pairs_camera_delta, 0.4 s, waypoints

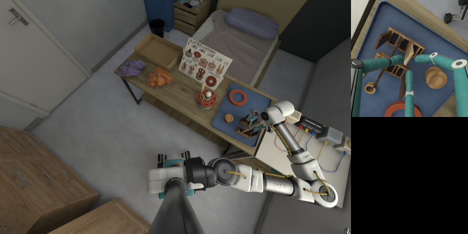R 544 67 933, 1 36 93, -87 -45 19, 24, tips 0 -18 200, 16 9 199, -16 9 200. Base. Camera 1840, -1 -36 -93

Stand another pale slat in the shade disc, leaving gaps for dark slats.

position x=-1 y=+6 z=+17 grip=-10 thumb thumb_x=+0 thumb_y=+5 thumb_z=-1 index index_x=-6 index_y=-3 index_z=-2 middle middle_x=+6 middle_y=-4 middle_z=-2 | base forward=+0 left=+0 turn_left=+0.0
